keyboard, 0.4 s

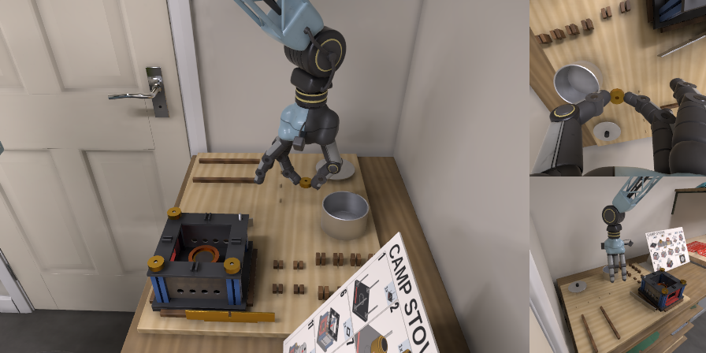R 77 501 696, -2 100 1, -94 -2 35, 21, tips 0 -24 176, 30 95 176, 0 20 178, -30 95 176. Base. Camera 634, -1 58 81, 100 2 0

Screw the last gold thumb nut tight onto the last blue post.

> a73 r17 s53 x15
